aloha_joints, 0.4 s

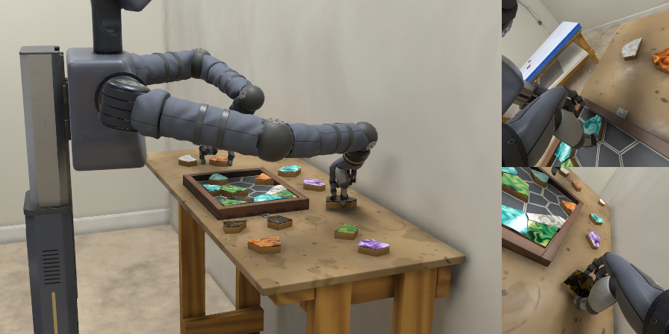R joints 78 24 -84 54 115 -67 -68, 638 -98 28, 0 0 -100, 2 100 0, 31, tips 15 15 124, 15 78 125, 6 45 65, -10 41 58, -22 40 53. L joints 92 35 -102 111 116 -103 -130, 359 169 75, -1 0 -100, 90 -43 0, 41, tips 15 -8 124, 14 -85 125, 6 -43 74, -10 -40 66, -22 -40 59. Torso joints 695. Base. Camera -53 -1759 623, 25 93 -28, 97 -26 1
[1.602, 0.619, -1.784, 1.931, 2.021, -1.802, -2.267, 0.43, 0.015, -0.008, 0.124, 0.014, -0.085, 0.125, 0.006, -0.043, 0.074, -0.010, -0.040, 0.066, -0.022, -0.040, 0.059, 1.355, 0.413, -1.472, 0.937, 2.000, -1.161, -1.186, 0.32, 0.015, 0.015, 0.124, 0.015, 0.078, 0.125, 0.006, 0.045, 0.065, -0.010, 0.041, 0.058, -0.022, 0.040, 0.053, 0.695, 0.000, 0.000, 0.000]

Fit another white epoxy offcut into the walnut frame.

[1.609, 1.010, -1.804, 2.033, 1.966, -1.839, -2.325, 0.43, 0.015, -0.009, 0.124, 0.014, -0.085, 0.125, 0.006, -0.043, 0.074, -0.010, -0.040, 0.066, -0.021, -0.039, 0.059, 1.480, 0.327, -1.521, 1.087, 1.996, -1.279, -1.163, 0.16, 0.015, 0.022, 0.123, 0.015, 0.071, 0.125, 0.006, 0.045, 0.065, -0.010, 0.042, 0.057, -0.022, 0.041, 0.052, 0.695, 0.000, 0.000, 0.000]
